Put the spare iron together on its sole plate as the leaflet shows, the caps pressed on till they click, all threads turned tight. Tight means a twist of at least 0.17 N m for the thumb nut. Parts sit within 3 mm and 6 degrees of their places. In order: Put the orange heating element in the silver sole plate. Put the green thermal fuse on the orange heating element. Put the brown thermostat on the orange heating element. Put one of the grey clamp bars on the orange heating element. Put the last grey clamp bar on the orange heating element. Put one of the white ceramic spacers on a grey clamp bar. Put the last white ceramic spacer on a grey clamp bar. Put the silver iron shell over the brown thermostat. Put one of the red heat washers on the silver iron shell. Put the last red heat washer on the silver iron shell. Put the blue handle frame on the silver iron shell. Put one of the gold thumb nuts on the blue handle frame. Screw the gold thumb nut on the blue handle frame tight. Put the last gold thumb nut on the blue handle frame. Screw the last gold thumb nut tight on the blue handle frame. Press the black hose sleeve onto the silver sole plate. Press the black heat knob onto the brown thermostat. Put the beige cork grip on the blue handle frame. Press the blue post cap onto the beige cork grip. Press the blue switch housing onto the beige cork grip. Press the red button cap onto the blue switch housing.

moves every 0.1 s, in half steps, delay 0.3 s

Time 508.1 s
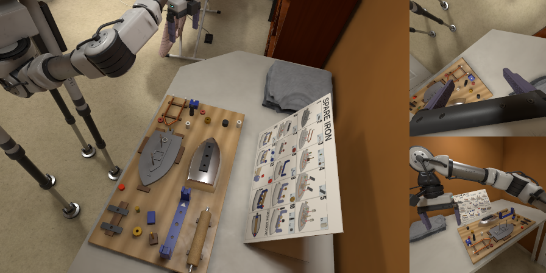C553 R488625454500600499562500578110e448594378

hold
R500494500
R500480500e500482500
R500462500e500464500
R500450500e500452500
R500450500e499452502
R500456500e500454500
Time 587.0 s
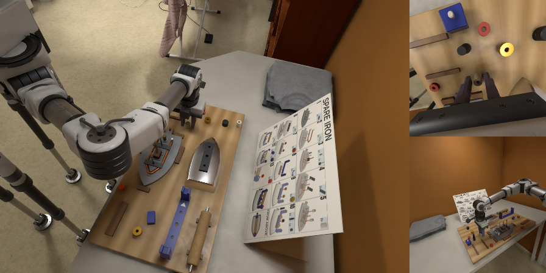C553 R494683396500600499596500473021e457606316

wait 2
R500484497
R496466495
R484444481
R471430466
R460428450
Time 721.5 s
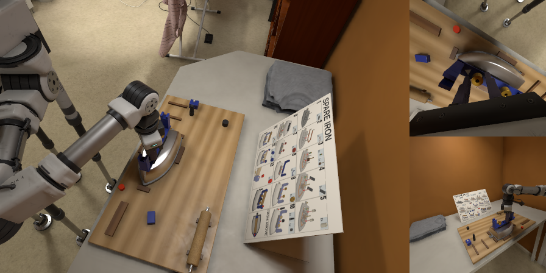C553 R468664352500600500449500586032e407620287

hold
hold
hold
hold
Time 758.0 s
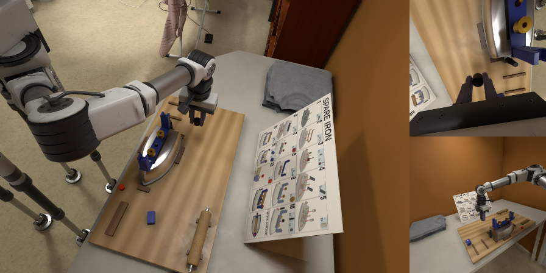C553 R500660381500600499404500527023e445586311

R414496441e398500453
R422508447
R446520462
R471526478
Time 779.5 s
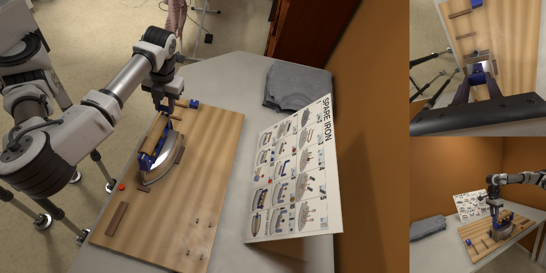C553 R476647381499600499596501472034e435595301

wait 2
R501502498
R501506498501498498500
R498510499
R498510499
R500510500
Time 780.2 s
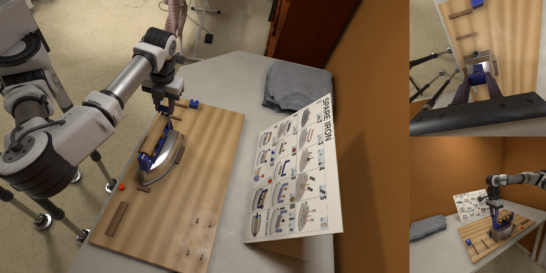C553 R476647381499600500596501472034e436595301

R500512500
R500512500
R500512500
R500510500
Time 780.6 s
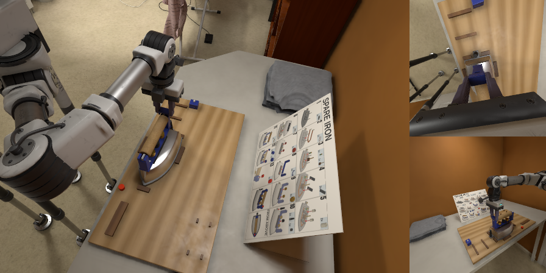C553 R476649381500600500596500473034e436597300

R500508500
R500500500
hold
hold
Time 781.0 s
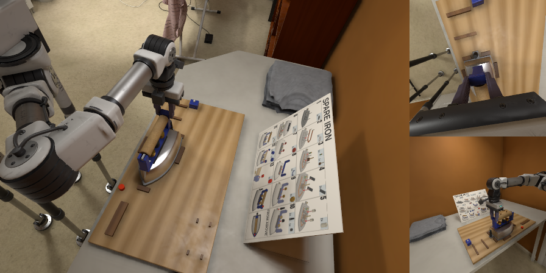C553 R476652381500600500596500473034e436598300

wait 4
R500502500
R500506500
R500508500
R500510500
R500514500
R500514500
R500518500500498500500
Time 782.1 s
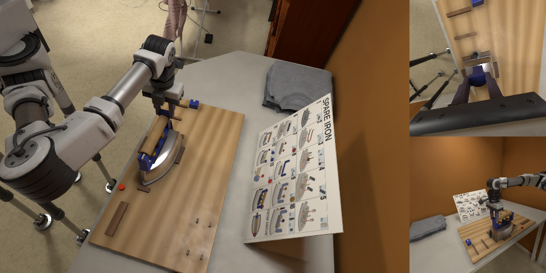C553 R476652381500600500596500473034e436598300

R500520500
R502502501500500500500
R500502500
hold
hold
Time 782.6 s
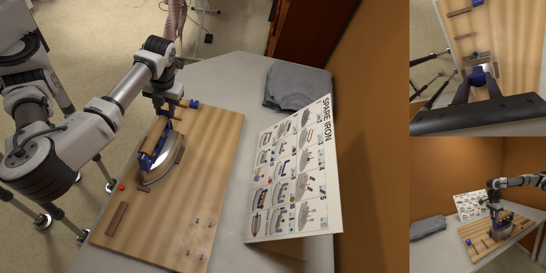C553 R476652381500600500596500473034e436598300

hold
hold
R500500500
R500498500
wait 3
R500498500500500500510
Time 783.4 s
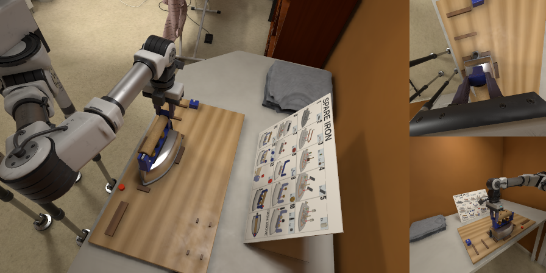C553 R476652381500600501596500473034e436598300

R500498500500500500509
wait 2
R500490503
R502474507500498500500
R512466527
R530472557500498500500
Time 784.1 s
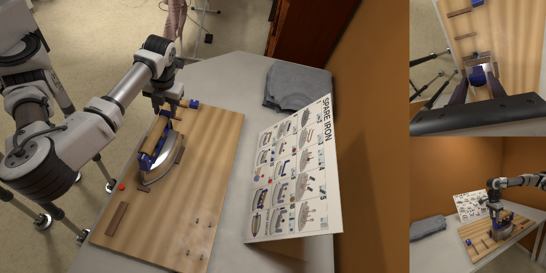C553 R476652381500600501596500473044e436598300

R543492582500498500503
R549516594500496500500
R548536593
R547548590500496500500
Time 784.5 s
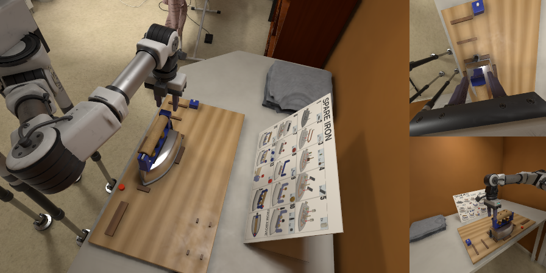C553 R479646387500600501597500474043e441594305

R547556588
R544564585
R540570577501498498500
R535574566
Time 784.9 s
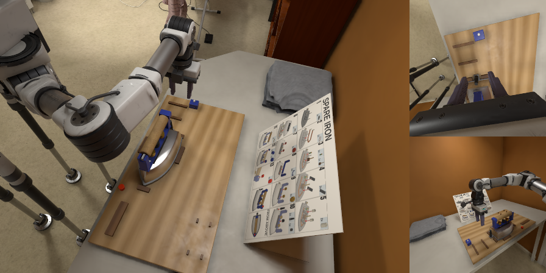C553 R489652405499600500597501476046e458594320

R526568549501498498500
R516556529
R509536512
hold
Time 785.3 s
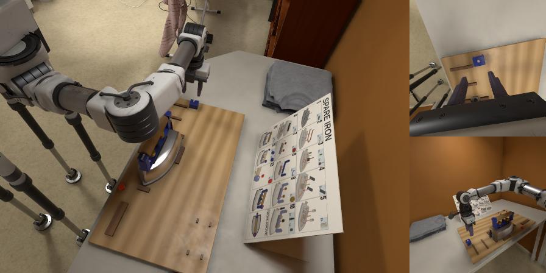C553 R497665421499600500597501478046e469600335

R500504500498498499500
hold
R499500502500500500500
R500500500
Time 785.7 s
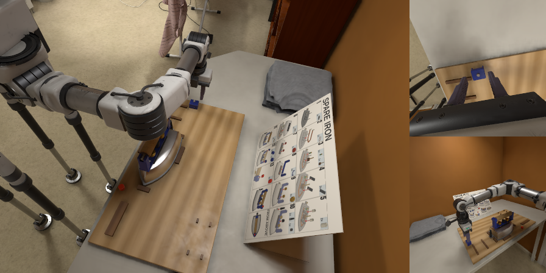C553 R500673425500600500598500478046e472604339

hold
hold
hold
R500510500
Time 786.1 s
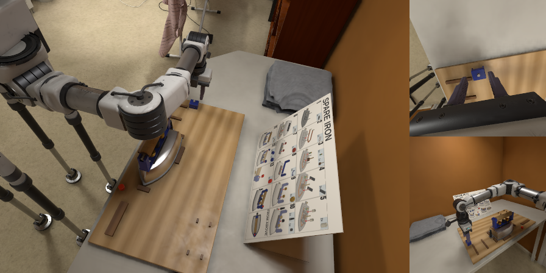C553 R499673425500600500598500478046e472604339

R500522500
R501536498
R501544498
R501540498
R500528500
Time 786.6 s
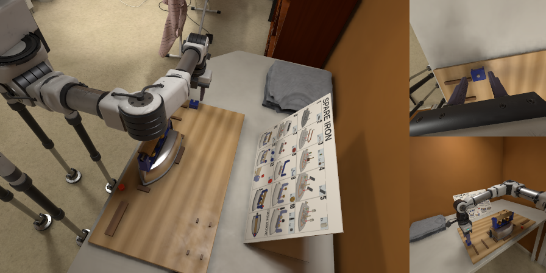C553 R499675425500600500598500478046e472605339

R500514500
hold
hold
hold
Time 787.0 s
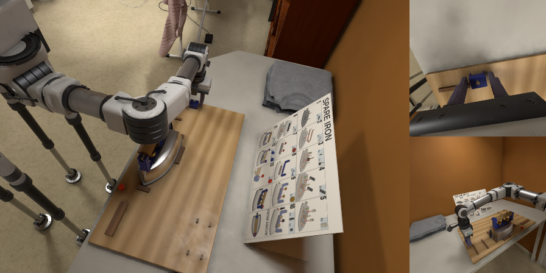C553 R500683425500600500598500478046e473609340

R500500500500500500478
hold
hold
hold
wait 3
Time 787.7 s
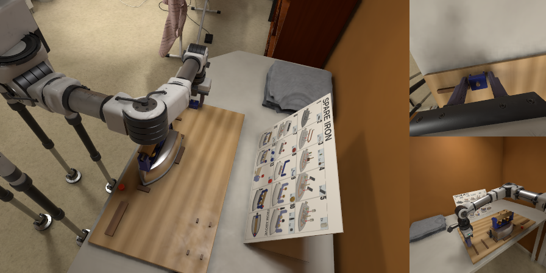C553 R500683425500600500598500478039e473609340

hold
R500482500
R498462499
R497434490e491474488
R491414478
R485406464
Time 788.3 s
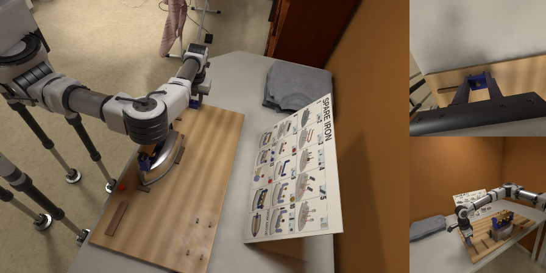C553 R500683425500600500598500478034e473609340

R479410452
R474420438
R471428426
R467438418500502500500
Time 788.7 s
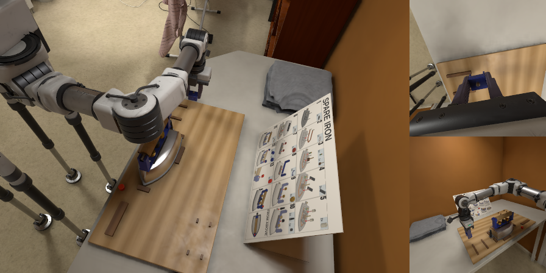C553 R498667421500600500598500478034e470602335

R465446414
R463454410499502502500
R462460407499502502500
R462468404
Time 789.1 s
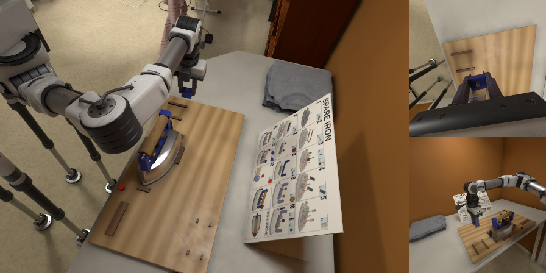C553 R492651407500600500598500478034e459594322

R462474401499502502500
R462480401499504502500
R460484400
R460488400
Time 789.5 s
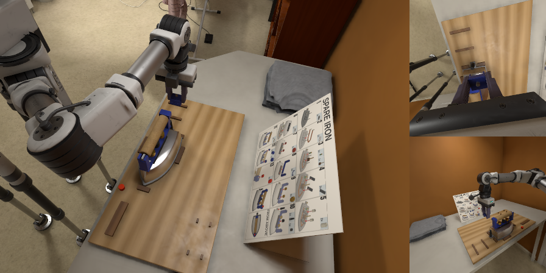C553 R484643388500600500597500477034e443592307

R460494400500502500500
R460502400e385500464
R460508400497502500500e384498471
R462518407497502500500e397514478
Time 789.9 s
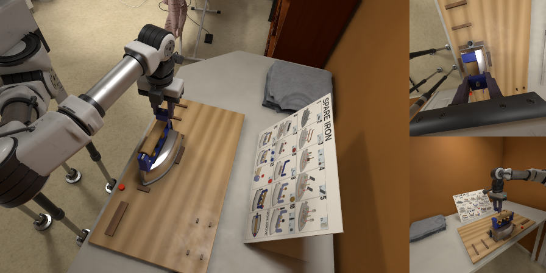C553 R476639368500600500597500475034e424595295

R467528418
R478532443499502502500
R487530470
R497518490
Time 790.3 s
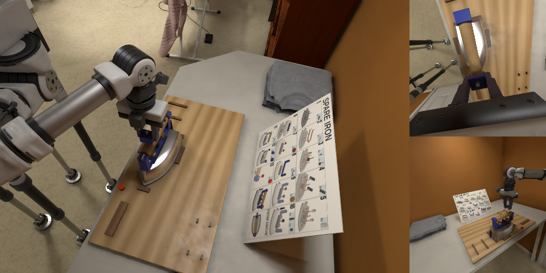C553 R468641348500600500596500474034e401597289

R500508497
hold
hold
hold
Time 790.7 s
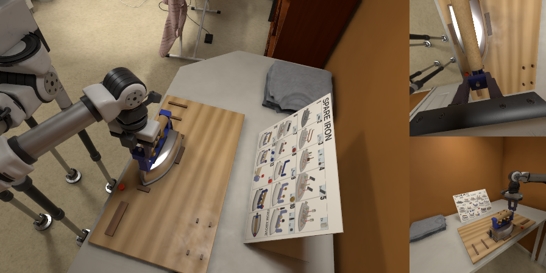C553 R465646340500600499596500473034e393602287

hold
R500502500
R502506501
R502510501
R502512501503502500500
R500512500
R500512500500500500500
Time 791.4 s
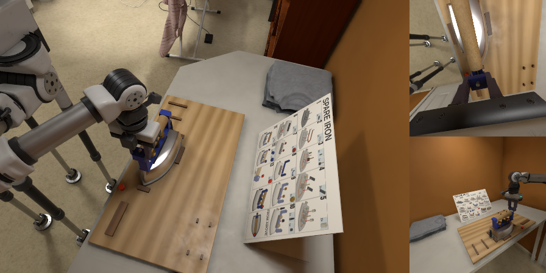C553 R465647340500600499596500473034e393602287

R499512502
R500500500500500500500
hold
hold
